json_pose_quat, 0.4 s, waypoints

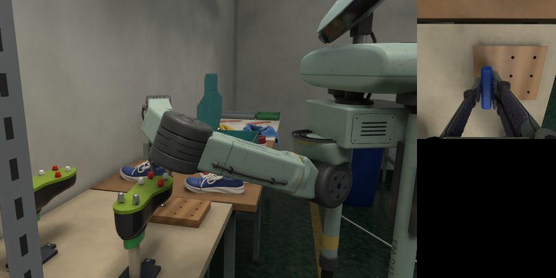R 595 -244 74, 0 0 -100, -93 37 0, 17. Camera 568 680 420, -12 -97 -21, -99 12 0
{"arm": {"position": [0.595, -0.244, 0.074], "rotation": [0.002, 0.561, -0.828, -0.001], "gripper": 0.017}}

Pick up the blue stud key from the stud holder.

{"arm": {"position": [0.595, -0.244, 0.082], "gripper": 0.000}}
